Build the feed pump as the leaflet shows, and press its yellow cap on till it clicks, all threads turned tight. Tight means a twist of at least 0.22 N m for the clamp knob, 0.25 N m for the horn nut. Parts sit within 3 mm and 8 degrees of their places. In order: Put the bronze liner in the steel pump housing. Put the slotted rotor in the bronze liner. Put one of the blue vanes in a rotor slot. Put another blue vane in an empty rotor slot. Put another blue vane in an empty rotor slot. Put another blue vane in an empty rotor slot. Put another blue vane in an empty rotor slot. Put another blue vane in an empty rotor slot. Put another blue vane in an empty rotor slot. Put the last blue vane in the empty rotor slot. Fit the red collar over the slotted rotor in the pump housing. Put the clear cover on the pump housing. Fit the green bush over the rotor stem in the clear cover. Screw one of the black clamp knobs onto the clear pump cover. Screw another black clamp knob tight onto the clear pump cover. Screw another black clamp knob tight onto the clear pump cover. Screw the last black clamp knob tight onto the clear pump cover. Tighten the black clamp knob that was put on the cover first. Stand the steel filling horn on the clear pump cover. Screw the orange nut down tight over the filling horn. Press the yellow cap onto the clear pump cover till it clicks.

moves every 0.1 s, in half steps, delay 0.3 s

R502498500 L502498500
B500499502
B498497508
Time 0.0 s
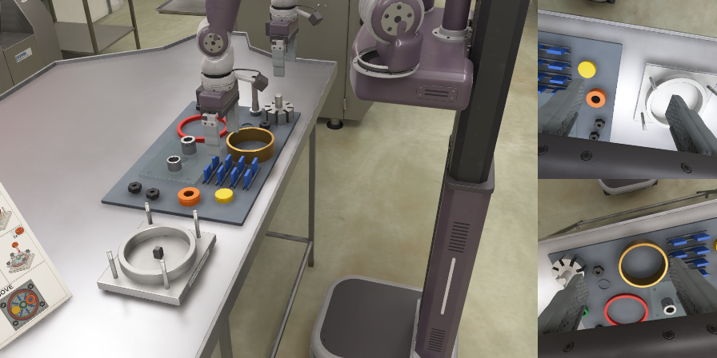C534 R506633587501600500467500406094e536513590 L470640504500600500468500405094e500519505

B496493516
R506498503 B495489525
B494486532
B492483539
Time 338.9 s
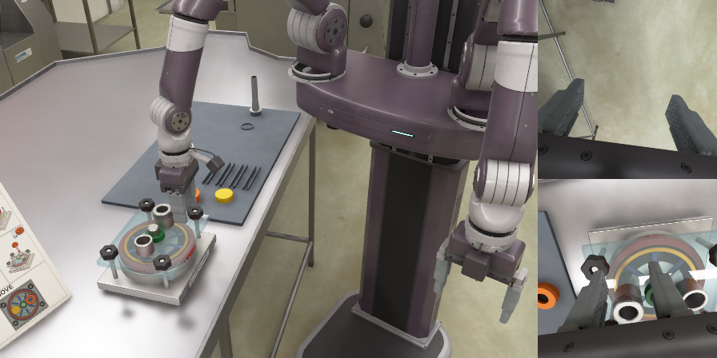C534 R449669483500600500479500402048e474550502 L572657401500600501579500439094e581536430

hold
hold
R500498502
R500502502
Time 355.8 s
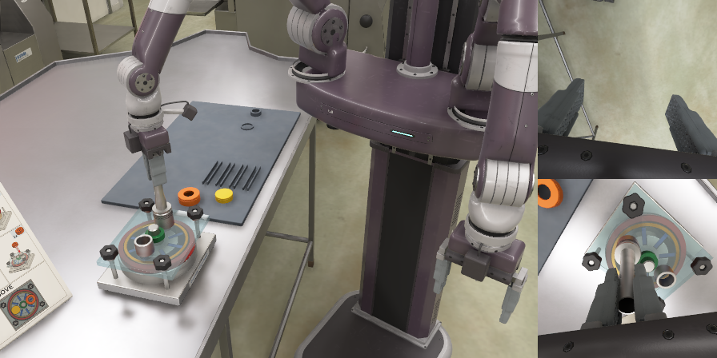C534 R435651486500600500552500415018e473541510 L572657401500600500579500439094e581536430

R500498502
hold
hold
hold
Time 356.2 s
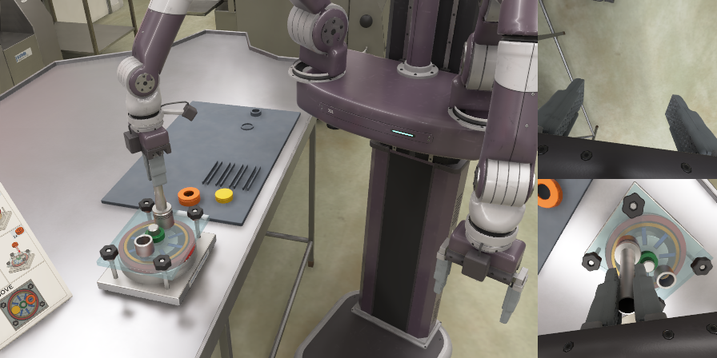C534 R435651486500600500552500415018e473541510 L572657401500600500579500439094e581536430

R500500502500500502516
hold
R500500502500500500500
hold
R502496500
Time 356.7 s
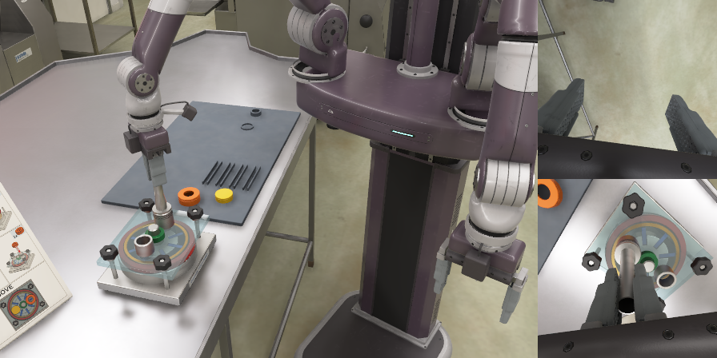C534 R435651486500600500552500415018e473541510 L572657401500600500579500439094e581536430

R504484501
R504468502
R502448502498500502500
R500432502498500504500
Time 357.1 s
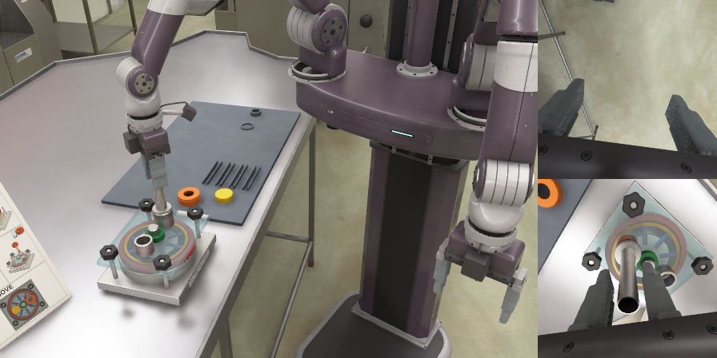C534 R435652486501600500552500415034e473541510 L572657401500600500579500439094e581536430

R500442500492500513500
R498468498485500524500
R497488496482500530500
R497494496480500532540
